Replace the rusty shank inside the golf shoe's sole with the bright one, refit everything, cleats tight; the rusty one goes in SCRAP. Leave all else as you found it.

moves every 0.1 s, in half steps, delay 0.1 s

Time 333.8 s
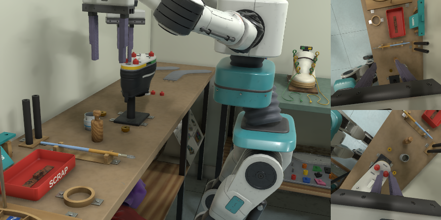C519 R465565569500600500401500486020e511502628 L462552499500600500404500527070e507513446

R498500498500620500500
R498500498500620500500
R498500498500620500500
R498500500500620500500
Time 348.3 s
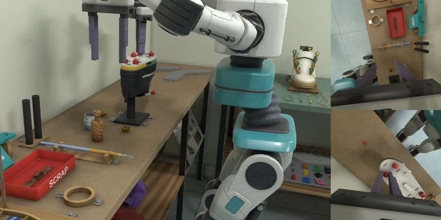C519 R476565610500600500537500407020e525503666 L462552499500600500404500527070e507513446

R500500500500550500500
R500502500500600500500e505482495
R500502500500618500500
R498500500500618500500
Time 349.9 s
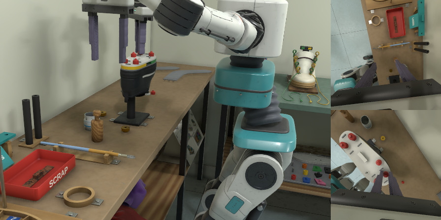C519 R475565610500600499465500594020e531486660 L462552499500600500404500527070e507513446

R500500502502620500500
R500500502502620500500
R500500502500618500500e514468470
R500500502500618500500
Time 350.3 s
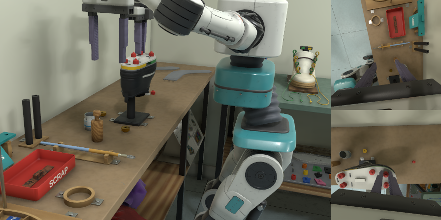C519 R475565610500600500552500586020e533480655 L462552499500600500404500527070e507513446

R500500502502620500500e506484482
R500500502502620500500e501498496
R500500502500620500500e498502502
R500500502500610500510
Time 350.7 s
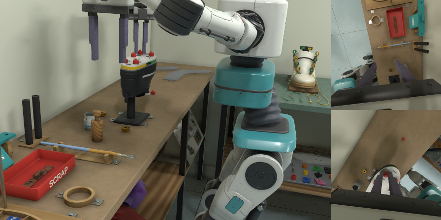C519 R476565610500600500599500513020e535476651 L462552499500600500404500527070e507513446

R500500502500568500500e503494493
R498500502500526500500
R498500500
R500500498500492500500
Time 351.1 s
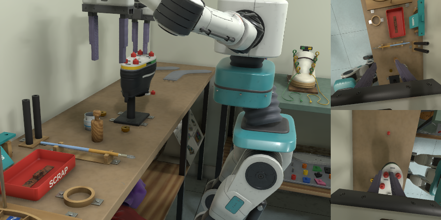C519 R475565610500600500596500471030e535475650 L462552499500600500404500527070e507513446

R502500498500448500500
R502500500500404500500
R500502502500384500500
R500502500500382500500
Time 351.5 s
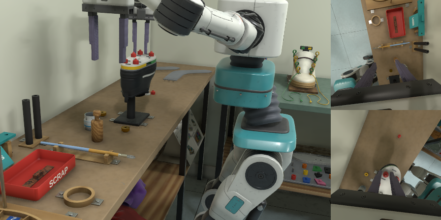C519 R476565610500600500598500518030e534478653 L462552499500600500404500527070e507513446

R500500498500382500500
R500500500500380500500e489526517
R500500500500380500500
R498500500500382500500
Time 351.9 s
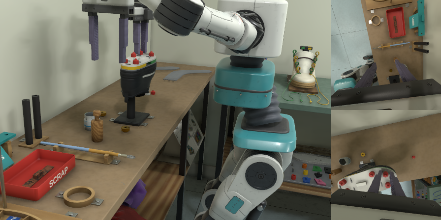C519 R476565610500600500547500588030e531485659 L462552499500600500404500527070e507513446

R500500500500382500500
R500500500500380500500e491524514
R500500500500380500500
R500500498500380500500
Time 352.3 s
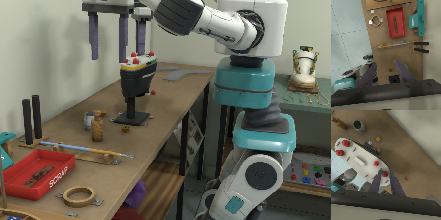C519 R475565610500600500460500592030e529491662 L462551499500600500404500527070e507513446

R500502498500380500500
R500502500500382500500e494520508
R500500502500382500500
R500498500500380500500
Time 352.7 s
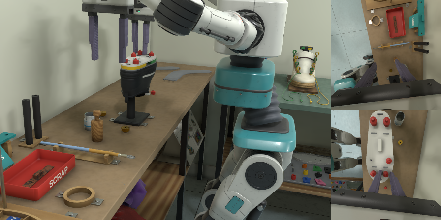C519 R475565610500600500404500526030e527496664 L462552499500600500404500527070e507513446

R500500500500380500500e493520504
R500502498500382498500
R500500500500382500500
R500500500500380500500e495516503
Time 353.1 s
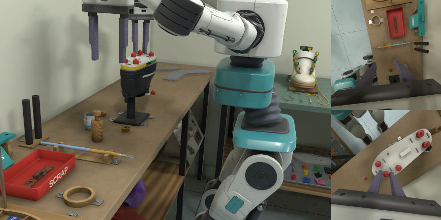C519 R475565610500600500419500441030e526501666 L462552499500600500404500527070e507513446

R500500500500380500500
R500502498500388500471
R500500500500430500500
hold
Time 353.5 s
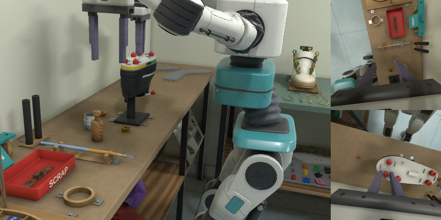C519 R475565610500600500489500401030e524505667 L462552499500600500404500527070e507513446

hold
hold
hold
R500500500502508500500
R500500500502550500500
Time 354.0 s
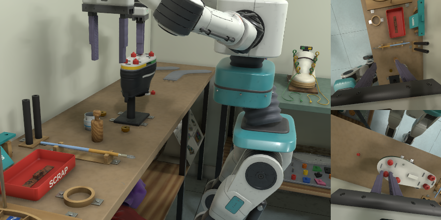C519 R475565610500600500493500400020e524506667 L462552499500600500404500527070e507513446

R500500500502594500500e505480497
R500500500500614500500
R500500500500618500500
R500500500502620500500
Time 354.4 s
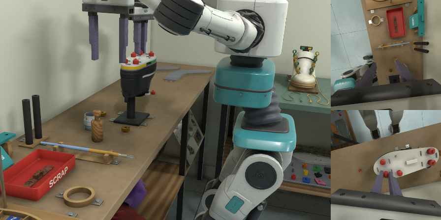C519 R475565610500600500431500428020e525503666 L462552499500600500404500527070e507513446

R500500500500620500500e506476492
R500500500500620500500
R500500500500620500500
R500500500500618500500e506476490
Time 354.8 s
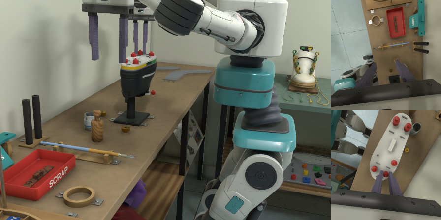C519 R476565610500600500400500509020e527498665 L462552499500600500404500527070e507513446

R498500500500618500500
R498500500500620500500
R498500500500620500500e509474488
R498500500500620500500
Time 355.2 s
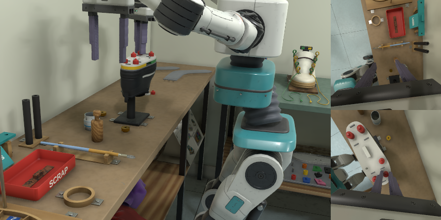C519 R476565610500600500445500584020e528494663 L462552499500600500404500527070e507513446

R498500500500620500500
R498500500500620500500
R498500502500620500500e511470483
R498500502500620500500
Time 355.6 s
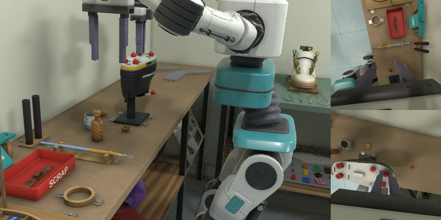C519 R476565610500600500531500595020e530488660 L462552499500600500404500527070e507513446

R498500502500620500500
R498500502500618500500
R498500502500618500500e512468473
R498500502502620500500
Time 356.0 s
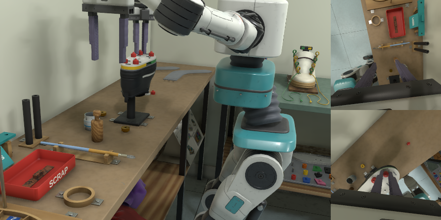C519 R476565610500600499594500535020e532482656 L462552499500600500404500527070e507513446

R498500502502612500500
R499500504502570500500
hold
R499500504502504500500
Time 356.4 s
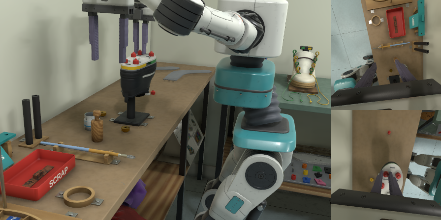C519 R476565610500600499596500471020e535476651 L462552499500600500404500527070e507513446

hold
hold
R500500500500500500500
hold
hold
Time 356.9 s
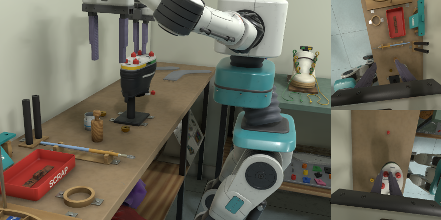C519 R476565610500600499595500470020e535476651 L462552499500600500404500527070e507513446

hold
R500500500500498500510
hold
hold
hold
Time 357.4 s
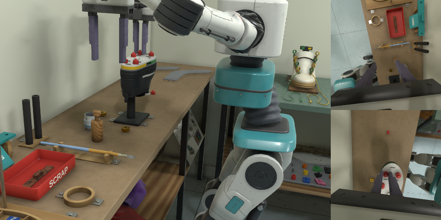C519 R476565610500600499596500471020e535476651 L462552499500600500404500527070e507513446

R500500500500496500500
R500500502502458500500
R498500502502412502500
R498500502500388500500
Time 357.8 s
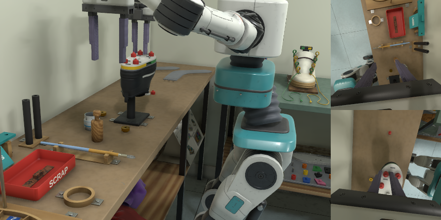C519 R476565610500600500599500483030e534477652 L462552499500600500404500527070e507513446

R500500502500382500500
R500500500500380500500
R500502500500380500500e490526519
R500502500500382500500
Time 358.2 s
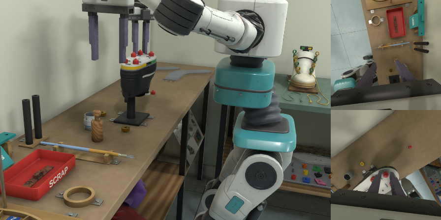C519 R475565610500600500576500564030e532484658 L462552499500600500404500527070e507513446

R500500500500382500500
R500500500500380500500
R500500500500380500500
R500500500500380500500e492522510
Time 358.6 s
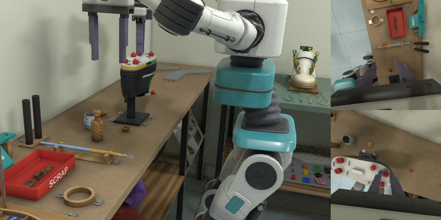C519 R475565610500600500497500600030e529490662 L462552499500600500404500527070e507513446

R500500500500380500500
R500500498500382500500
R500502500500382500500
R500500500500380500500e493520506
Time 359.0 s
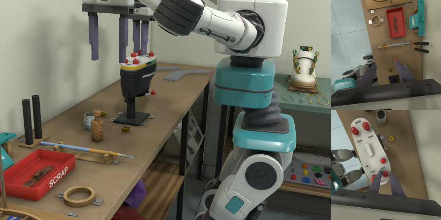C519 R475565610499600500420500560030e528495664 L462552499500600500404500527070e507513446

R500500500500380498500
R500500500500382500500
R500500500500382500500e493518504
R500500500500380500500
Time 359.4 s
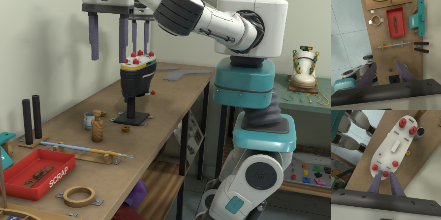C519 R475565610500600500403500475030e526500666 L462552499500600500404500527070e507513446

R502500498500380500500
R500500500500380500500e494516501
R500500500500384500470
R500500500502422500500
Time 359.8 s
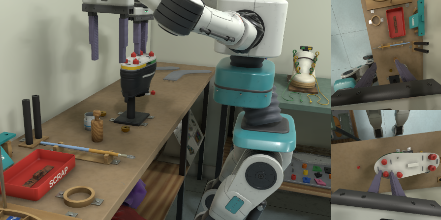C519 R475565610500600499459499409030e525504666 L462552499500600500404500527070e507513446

R500502500500468500500
R500500500500494500500
hold
hold
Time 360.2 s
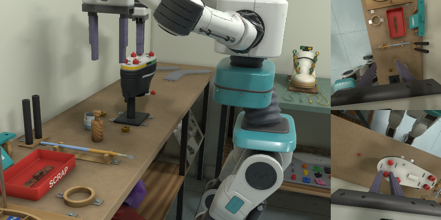C519 R475565610500600500494500400020e524506667 L462552499500600500404500527070e507513446

R500500500500504500500
R500500500500540500500
R500500500502588500500
R500500500502614500500e507478496
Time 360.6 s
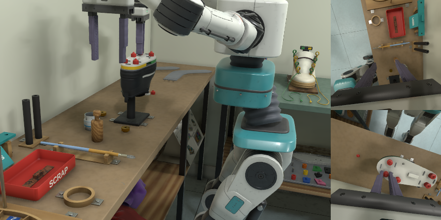C519 R475565610500600500482500402020e524506667 L462552499500600500404500527070e507513446

R500500500500618500500
R500500500500618500500
R500500500500620500500e507478496
R500500500500620500500
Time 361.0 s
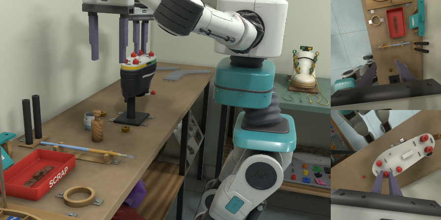C519 R475565610500600500413500450020e526502666 L462552499500600500404500527070e507513446

R500500500500620500500
R500500500500620500500e506476490
R498500500500620500500
R498500500500618500500
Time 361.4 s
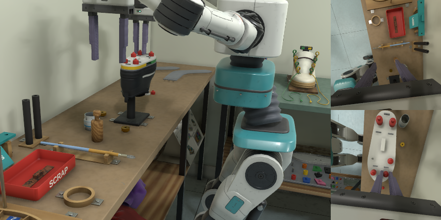C519 R476565610500600500407500538020e527497665 L462552499500600500404500527070e507513446

R498500500500618500500
R498500500500620500500e509472486
R498500500500620500500
R498500500500620500500
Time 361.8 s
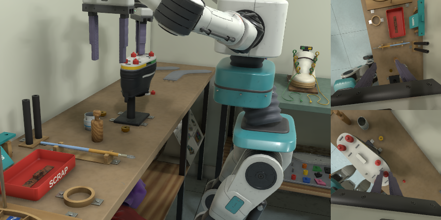C519 R476565610500600500471500596020e529491662 L462552499500600500404500527070e507513446

R498500502500620500500
R498500502500620500500e510470481
R498500502500620500500
R498500502500620500500
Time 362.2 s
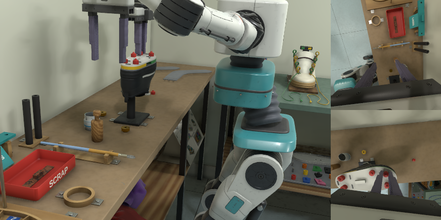C519 R476566610500600500557500582020e531486659 L462552499500600500404500527070e507513446

R498500502500620500500
R498500502500618500500e514466470
R498500502500616500510
R499500504502580500509
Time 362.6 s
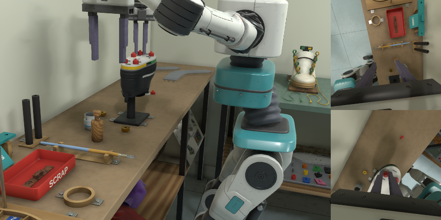C519 R476566610500600499600500506020e533479654 L462552499500600500404500527070e507513446

R499500504502532500500
hold
R500498500500496500500
R500498498500458500500
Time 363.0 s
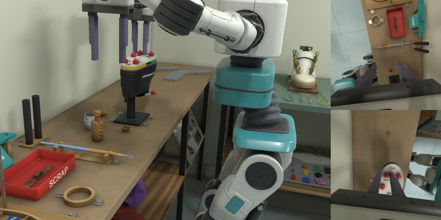C519 R475566610500600500596500471029e535476651 L462552499500600500404500527070e507513446

R500500500500412500500
R500502500500386500500
R500502500500382500500
R502500500500382500500
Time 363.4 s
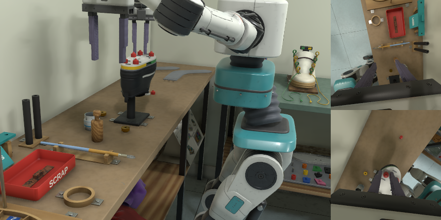C519 R475565610500600500597500525029e533481655 L462552499500600500404500527070e507513446

R500500500500380500500
R500500500500380500500e491524516
R500500500500382500500
R502500498500380500500
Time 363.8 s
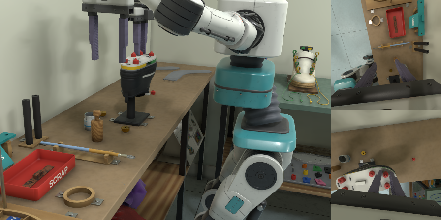C519 R475565610500600500541500591029e530487660 L462552499500600500404500527070e507513446

R500502500500380500500
R500502500500382500500e492522512
R500500500500382500500
R500500500500380500500
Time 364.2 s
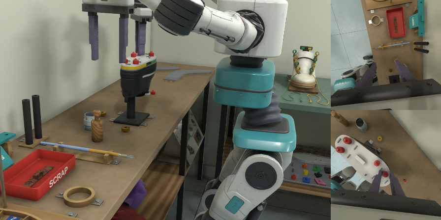C519 R475566610500600500454500589029e528493663 L462552499500600500404500527070e507513446

R500500500500380500500
R500500500500380500500e493520506
R500500500500382500500
R500500500500382498500
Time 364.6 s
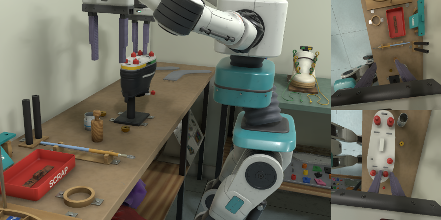C519 R475566610499600500402499519029e527498665 L462552499500600500404500527070e507513446

R500502500500380498500e492518502
R500500498500380500500
R500498500500380500500
R500500500500380500500
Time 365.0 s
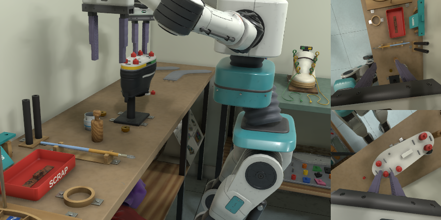C519 R475565610500600500424500435029e525502666 L462552499500600500404500527070e507513446

R500502500500384500500e497514503
R500502500500422500500
R500498500500468500500
hold
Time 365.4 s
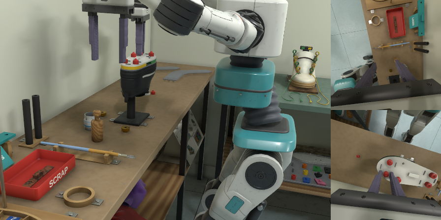C519 R475566610500600500491500400029e524506667 L462552499500600500404500527070e507513446

R500500500
R500500500500502500471
hold
hold
hold
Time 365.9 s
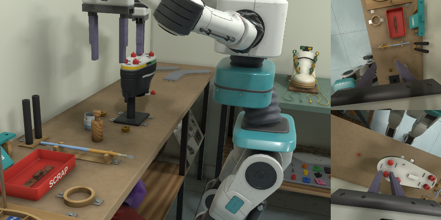C519 R475565610500600500494500400029e524506667 L462552499500600500404500527070e507513446

hold
hold
R500500500500504500500
R500500500500540500500
R500500500502588500500
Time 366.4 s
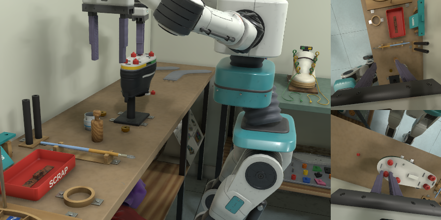C519 R475565610500600500492500400020e524506667 L462552499500600500404500527070e507513446

R500500500502612500500
R500500500500618500500e507478496
R500500500500620500500
R500500500500620500500
